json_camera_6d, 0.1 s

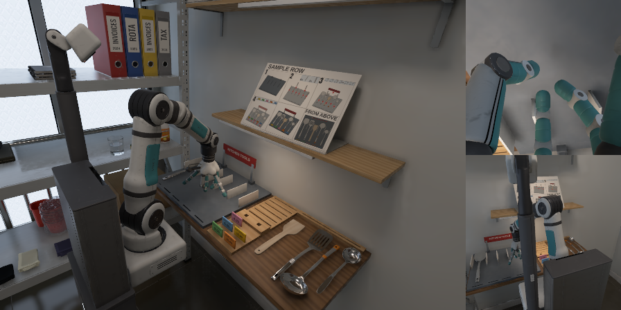R -123 158 1251, -7 91 41, 40 -35 85, 26, tips 0 -21 146, 110 -36 131, 13 17 146, -13 16 146, -109 -35 133. Base. Camera 748, 6 -91 -41
{"arm": {"position": [-0.123, 0.158, 1.251], "rotation": [-0.913, -0.220, 0.344, 0.403, -0.351, 0.845], "gripper": 0.026, "thumb": [0.000, -0.021, 0.146], "index": [0.110, -0.036, 0.131], "middle": [0.013, 0.017, 0.146], "ring": [-0.013, 0.016, 0.146], "little": [-0.109, -0.035, 0.133]}, "base": [0.000, 0.000, 0.000]}

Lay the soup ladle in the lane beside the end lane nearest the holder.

{"arm": {"position": [-0.078, 0.178, 1.213], "rotation": [-0.805, -0.284, 0.522, 0.591, -0.291, 0.753], "gripper": 0.026, "thumb": [0.000, -0.021, 0.147], "index": [0.114, -0.037, 0.128], "middle": [0.013, 0.017, 0.147], "ring": [-0.013, 0.017, 0.147], "little": [-0.111, -0.036, 0.131]}, "base": [0.000, 0.000, 0.000]}
